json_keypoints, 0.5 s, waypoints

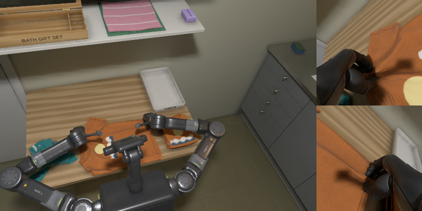R 527 -183 14, 2 0 -100, 100 0 2, 16, tips 16 36 121, 21 65 124, 4 68 124, -13 67 122, -28 69 109. L 530 183 14, 2 0 -100, -100 0 -2, 18, tips 16 -35 121, 21 -67 124, 4 -69 124, -13 -68 122, -28 -70 109. Base. Camera -260 124 1244, 58 -26 -77, -31 -95 9
{"right": {"points": [524.2, -182.8, 134.0, 508.8, -182.7, 13.7, 545.0, -182.8, 14.5], "thumb": [16.1, 35.6, 121.2], "index": [21.0, 65.4, 123.9], "middle": [4.0, 68.2, 124.0], "ring": [-12.6, 67.3, 121.6], "little": [-28.0, 69.4, 109.2]}, "left": {"points": [527.2, 183.8, 134.0, 511.1, 183.4, 13.6, 548.6, 183.3, 14.4], "thumb": [16.0, -35.4, 121.2], "index": [21.0, -66.5, 123.9], "middle": [4.0, -69.4, 123.8], "ring": [-12.7, -68.3, 121.5], "little": [-28.0, -70.2, 109.2]}, "base": [0.0, 0.0, 0.000]}

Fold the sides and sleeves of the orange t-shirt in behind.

{"right": {"points": [523.6, -183.0, 130.5, 504.3, -183.1, 10.1, 547.4, -183.2, 10.9], "thumb": [14.8, 28.8, 124.2], "index": [21.0, 65.8, 125.3], "middle": [4.0, 66.7, 125.1], "ring": [-12.6, 62.7, 121.6], "little": [-27.5, 65.2, 109.2]}, "left": {"points": [526.4, 183.5, 130.4, 506.6, 183.2, 10.0, 550.6, 183.0, 10.8], "thumb": [15.5, -28.2, 123.6], "index": [21.0, -66.7, 125.3], "middle": [4.0, -68.4, 124.6], "ring": [-12.6, -63.7, 121.5], "little": [-27.4, -65.4, 109.2]}}
